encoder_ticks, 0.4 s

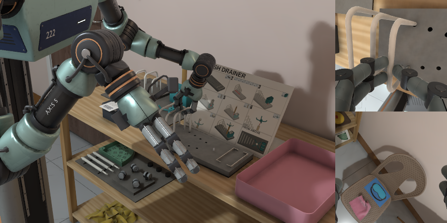R joints 8 14 136 7 -103 62, 506 -287 1232, 65 -9 -75, 41 -79 45, 126, tips 0 -75 146, 12 74 147, -12 74 147. L joints -10 41 86 29 -99 156, 271 527 931, -38 19 -90, 84 -32 -43, 3, tips 0 10 146, 12 -11 147, -12 -11 146. Torso joints 930. Base. Camera 672 -836 1606, -29 85 -43, 94 33 1
2139,2211,3600,2126,871,2753,126,0,-75,146,12,74,147,-12,74,147,1935,2514,3028,2382,917,3827,3,0,10,146,12,-11,147,-12,-11,146,930,0,0,2048

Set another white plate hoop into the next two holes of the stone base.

2139,2211,3600,2126,872,2753,126,0,-75,146,12,74,147,-12,74,147,1936,2505,3019,2371,924,3823,0,0,1,142,12,-3,144,-12,-4,143,930,0,0,2048
